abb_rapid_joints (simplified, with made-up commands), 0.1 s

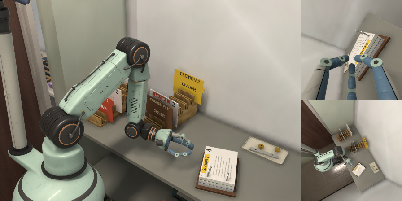R joints 12 48 134 -119 84 11, 365 -305 112, 28 -95 -15, 2 16 -99, 17, tips 0 -17 146, 14 9 146, -13 8 146. Torso joints 300. Base. Camera -505 -769 949, 67 52 -53, 61 -79 0
MoveAbsJ [11.7,47.8,133.5,-119.3,83.7,11.0], v10, fine, tool0;
g_MoveTo 16.5;
Set_thumb [0.0,-16.6,146.3];
Set_index [14.1,8.5,146.2];
Set_middle [-13.5,8.3,146.1];
Set_torso [299.9];
Set_base [0.0,0.0,0.0];

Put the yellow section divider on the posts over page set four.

MoveAbsJ [6.2,39.4,130.5,-106.5,73.4,7.8], v600, fine, tool0;
g_MoveTo 17.0;
Set_thumb [0.0,-16.1,146.4];
Set_index [13.9,8.3,146.1];
Set_middle [-13.9,8.4,146.3];
